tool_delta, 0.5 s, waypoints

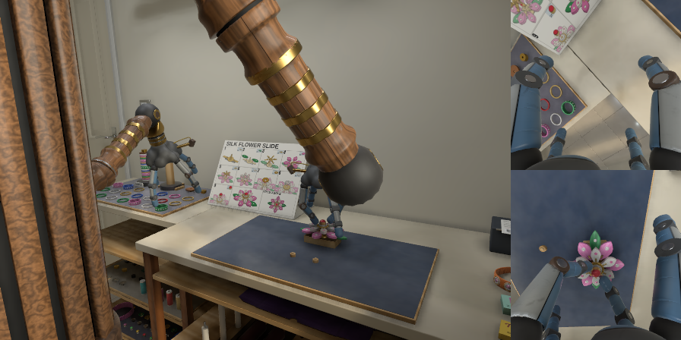R 192 381 1010, 1 100 0, 99 -1 16, 25, tips 0 -22 178, 131 0 169, 0 23 179, -128 0 171. L -309 326 1263, 19 94 28, 83 0 -55, 195, tips 0 110 179, 110 0 179, 0 -110 179, -110 0 179. Base. Camera 470, -1 21 98, 100 4 0

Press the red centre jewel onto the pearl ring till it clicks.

R499501446500500500502t500499500i514500489m500501500r483500488 L500500500 B500500500
